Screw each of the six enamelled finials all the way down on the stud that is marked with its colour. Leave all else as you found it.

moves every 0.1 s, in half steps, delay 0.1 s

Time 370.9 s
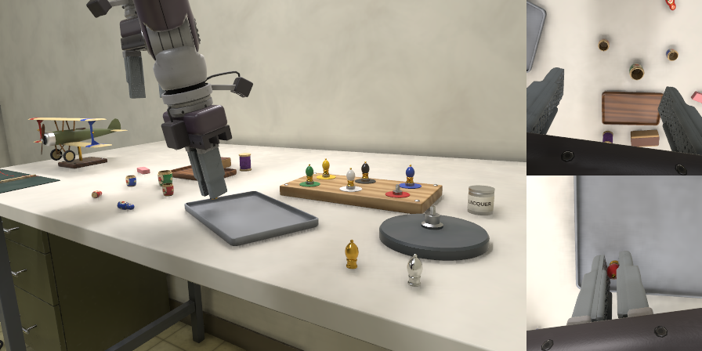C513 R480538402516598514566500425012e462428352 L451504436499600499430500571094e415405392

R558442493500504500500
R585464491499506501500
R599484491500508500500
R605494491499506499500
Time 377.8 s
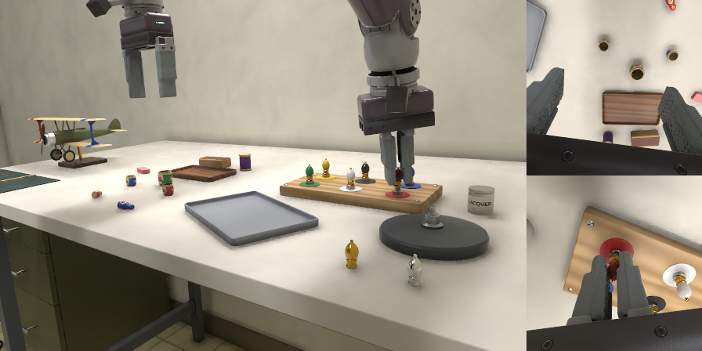C513 R549538400512598513405508531012e501451345 L451504436499600499430500571094e415405392

R499500499516618518500
R499498499514618517500
R499498499514618517500
R499498499517618517500
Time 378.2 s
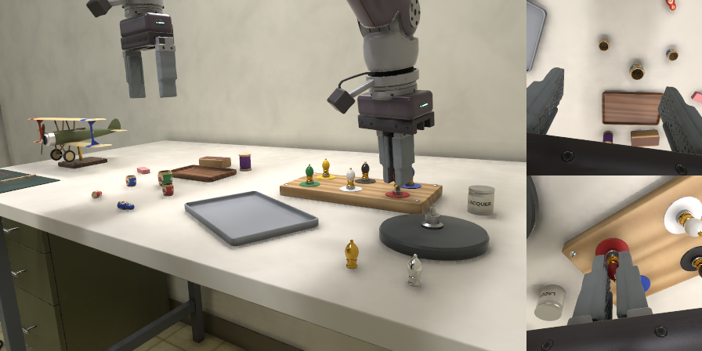C513 R549538400512599512464493593012e501451346 L451504436499600499430500571094e415405392

R499498499517618517500
R500498497517618517500
R500498497516618515500
R499498499516618515500
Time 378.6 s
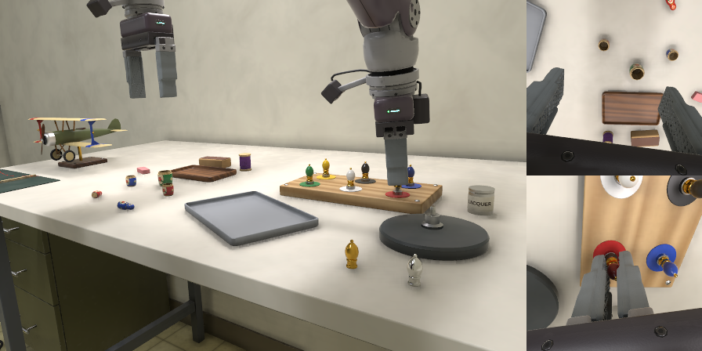C513 R549538400511599512550484585013e501452346 L451504436499600499430500571094e415405392

R499498499517618514500
R499498499517618514500
R499498499516618515500
R499500499516618515500
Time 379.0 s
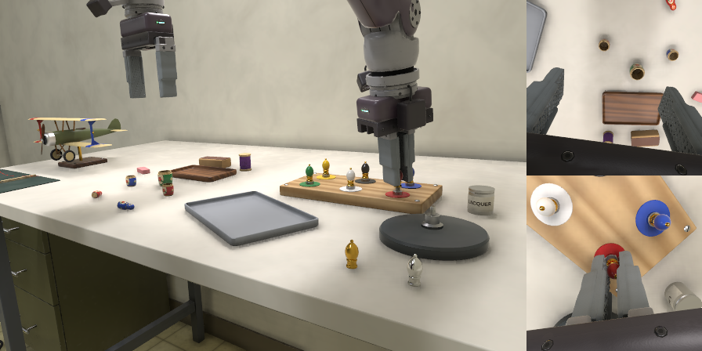C513 R549538400511599513598487513012e501451345 L451504436499600499430500571094e415405392

R499500499514610514500
R497500497507564510500
R497500497501510504512
R497500497494450494500
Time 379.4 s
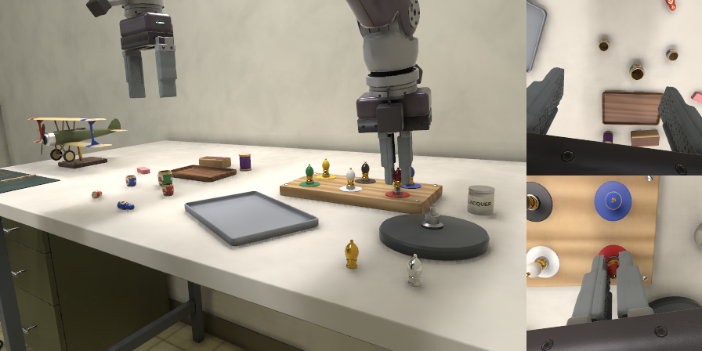C513 R549538400512598513588495454012e501451345 L451504436499600499430500571094e415405392

R500496497489404486500
R499496499487384484500
R499498499487382484500
R500498497486382483500
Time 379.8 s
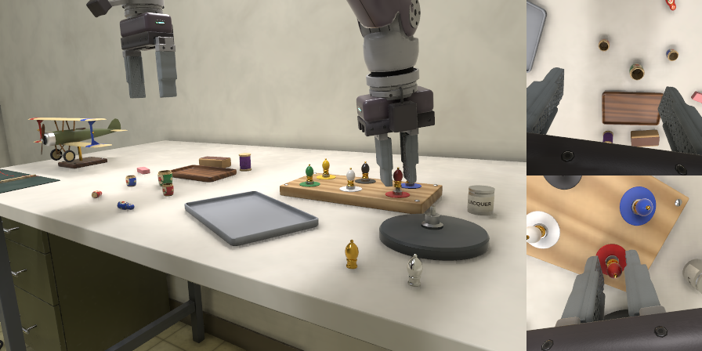C513 R549538400511599513599487510024e501451345 L451504436499600499430500571094e415405392

R500498497486380483500
R497498497486380483500
R497498497486382483500
R499496499486382483500
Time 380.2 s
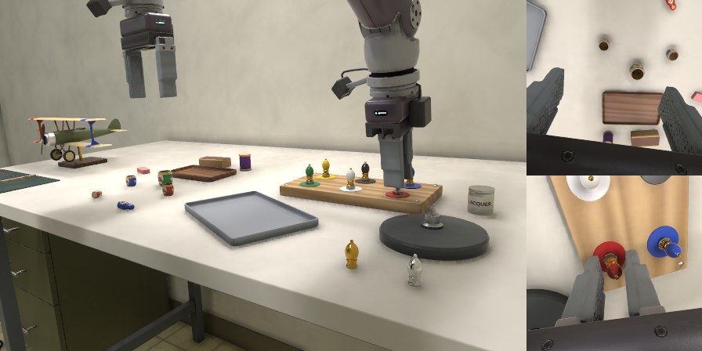C513 R549538400511598513552483584024e501451345 L451504436499600499430500571094e415405392

R499498499486382483500
R499498499486382483500
R499498499486382483500
R500498497486382483500
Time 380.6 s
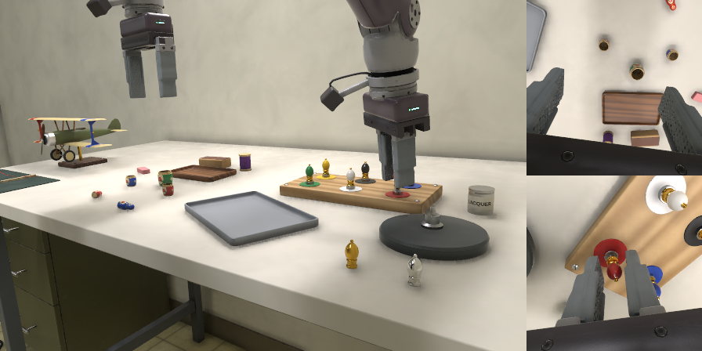C513 R549538400512598513456493589024e501451345 L451504436499600499430500571094e415405392

R499498496486382483500
R497498497486382483500
R499498499486382483500
R499498499486382483500
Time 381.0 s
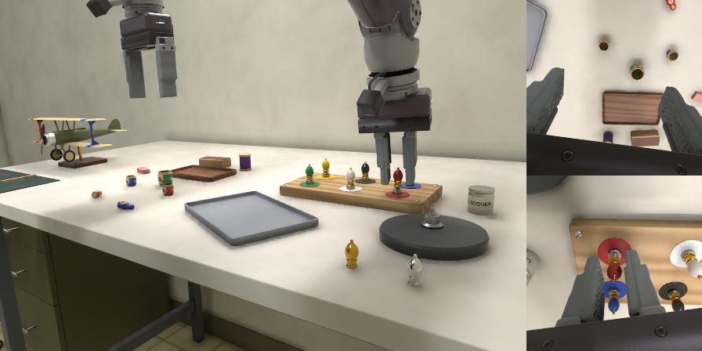C513 R549538400511598513403508522024e501451345 L451504436499600499430500571094e415405392

R500498497486382483500
R499498499486382483500
R499498499486382483500
R497498497486382483500
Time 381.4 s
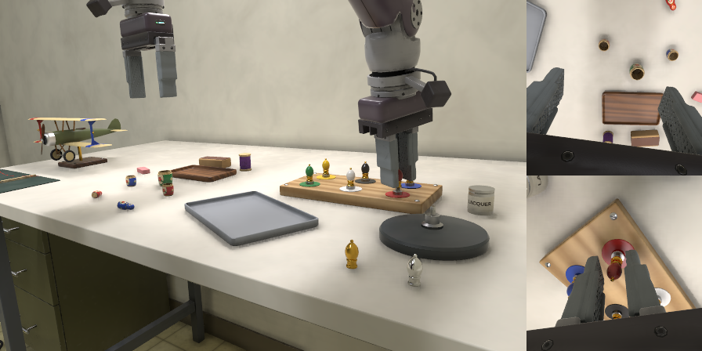C513 R549538400511599513417516447024e501452345 L451504436499600499430500571094e415405392

R499498496487382482500
R499498499487382482500
R499498499486382483500
R499498499486382483500
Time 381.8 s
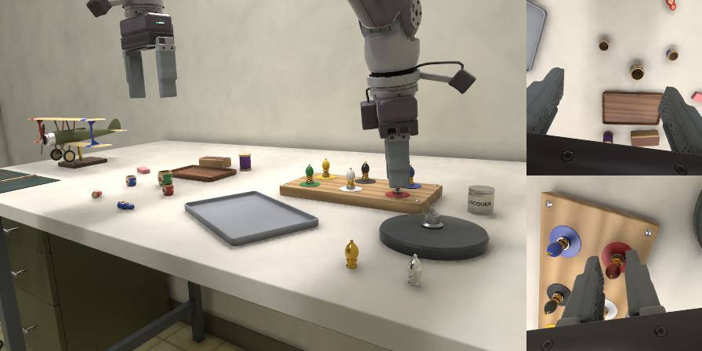C513 R549538400511599513502513401024e501452345 L451504436499600499430500571094e415405392

R500498497487390484500
R500498497493432490500
R497498497499476496500
hold
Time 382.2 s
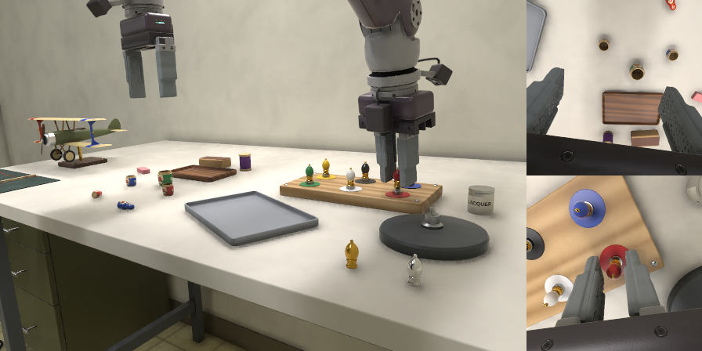C513 R549538400511599513560504420024e501452345 L451504436499600499430500571094e415405392

R499498499500500500500
hold
hold
R499498496500506500476
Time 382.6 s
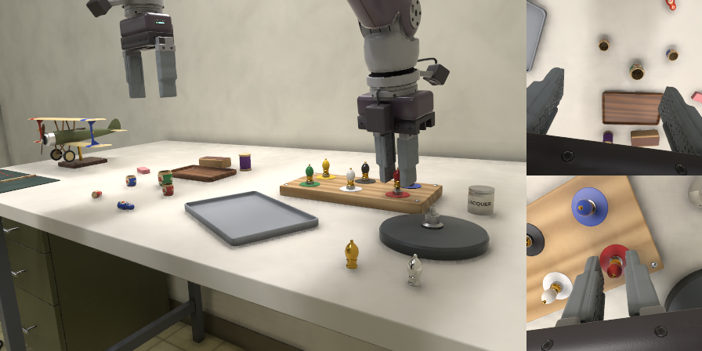C513 R549538400511599513562503421024e501452345 L451504436499600499430500571094e415405392

R499498496503518503500
R499498499507556507500
R499498499511596514500
R499498499514614517500
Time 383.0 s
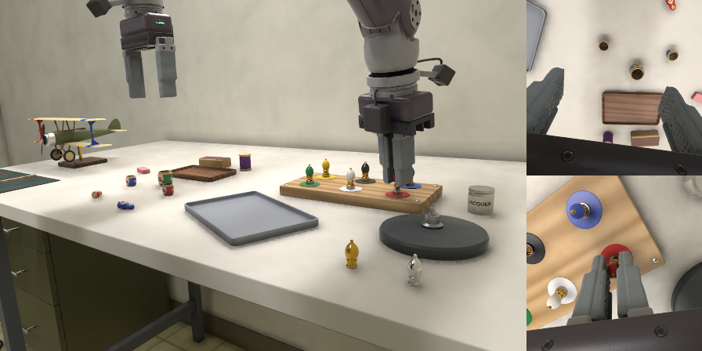C513 R549538400512598513536508407012e501452345 L451504436499600499430500571094e415405392

R500498497514618517500
R500498497516618515500
R500498497517618517500
R499498499517618517500
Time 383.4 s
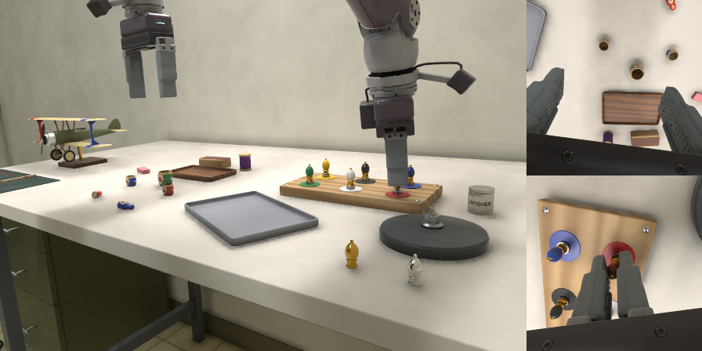C513 R549538400511599512460515410013e501452346 L451504436499600499430500571094e415405392

R499498499516620515500
R499498499516620515500
R499498499516618515500
R499498499516618515500
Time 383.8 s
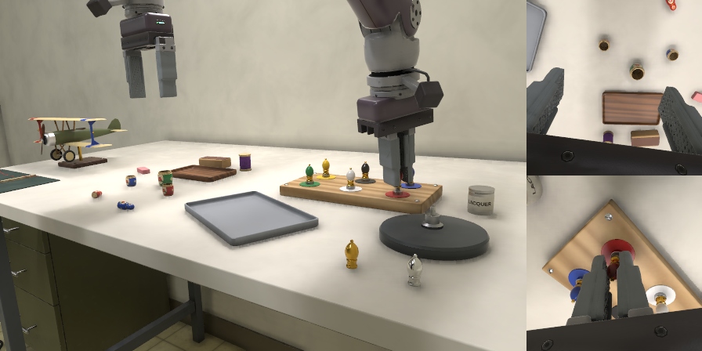C513 R549538400511599512404514476013e501452345 L451504436499600499430500571094e415405392

R499498499516618515500
R499498499514618517500
R499498499516618518500
R499498499516618518500
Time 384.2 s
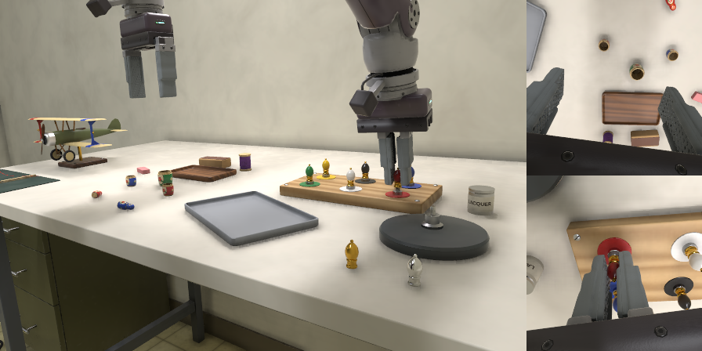C513 R549538400512599512428500569012e501452345 L451504436499600499430500571094e415405392

R499498499517618517500
R499498499516618515500
R499498499516618518500
R499498499516618518500
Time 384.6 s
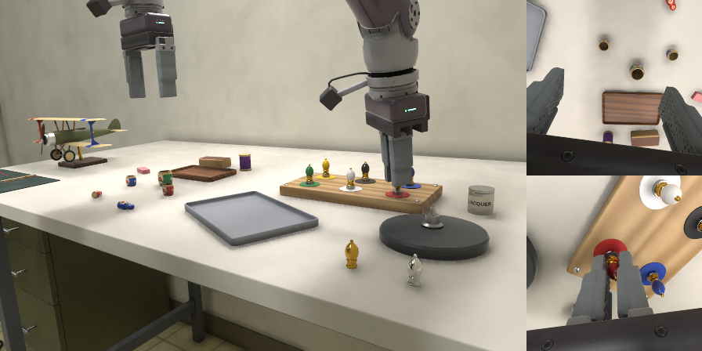C513 R549538400512599512497488599012e501452345 L451504436499600499430500571094e415405392

R499498499517618517500
R499498499517618514500
R499498499517618514500
R499498499517618514500
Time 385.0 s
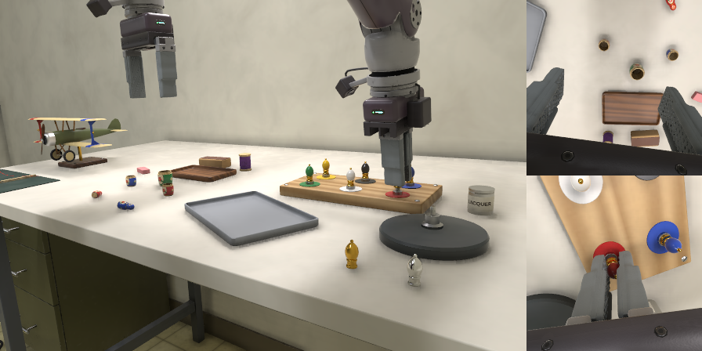C513 R549538400511599512583484554013e501452345 L451504436499600499430500571094e415405392

R499498499516620515500
R499498499516620515500
R499500499514610514500
R499500499509564508500
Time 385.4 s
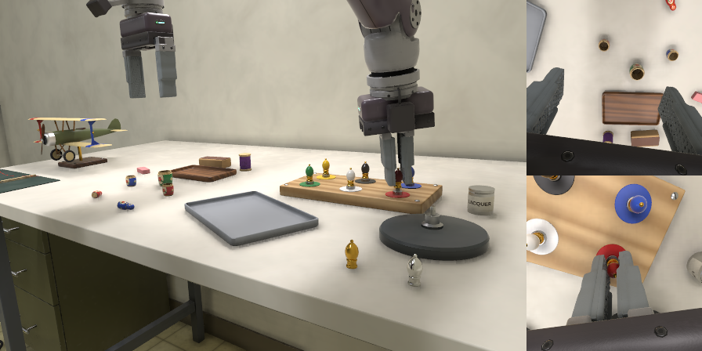C513 R549538400512599513597491479012e501452345 L451504436499600499430500571094e415405392

R499498499501508501512
R499498499494448494500
R499498499489404489500
R499498496487384484500
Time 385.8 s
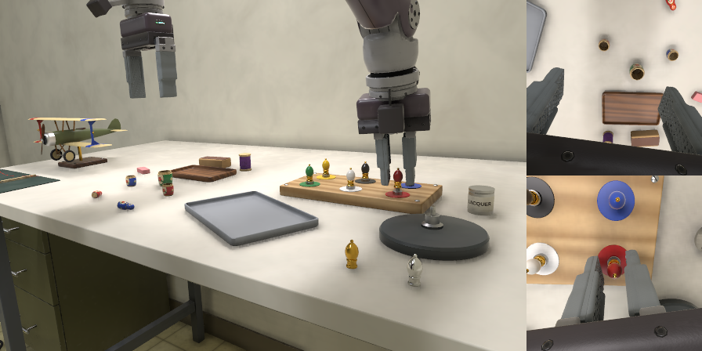C513 R549538400512598513594493467024e501452345 L451504436499600499430500571094e415405392

R499498496486382483500
R499498499486382483500
R499498499486382483500
R499498499486382483500
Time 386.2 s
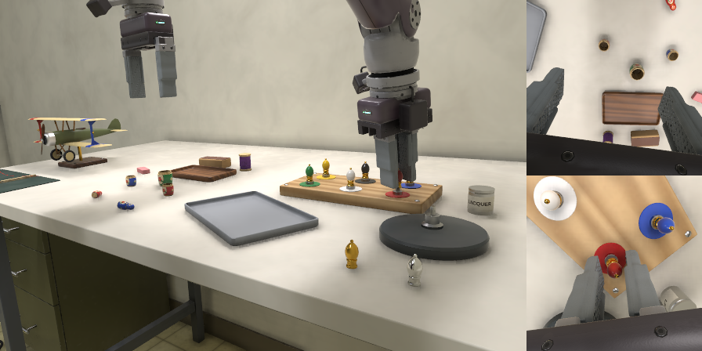C513 R549538400511599513584483552024e501452345 L451504436499600499430500571094e415405392

R499498499486380483500
R499498499486382483500
R499498496486382483500
R499498496486382483500
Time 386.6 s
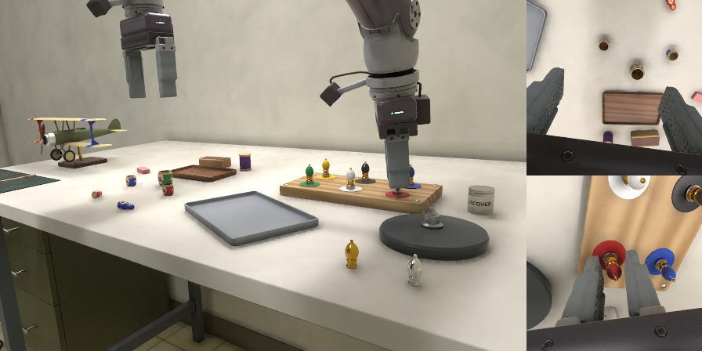C513 R549538400512598513510486598024e501452345 L451504436499600499430500571094e415405392

R499498499486382483500
R499496499486382483500
R499496499486382483500
R500498497486382483500
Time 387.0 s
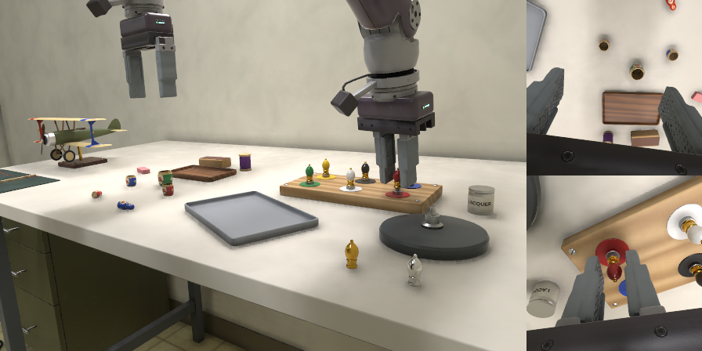C513 R549538400512598513422501562024e501451345 L451504436499600499430500571094e415405392

R499498499486382483500
R499498499486382483500
R497498497484382482500
R499498496484382482500
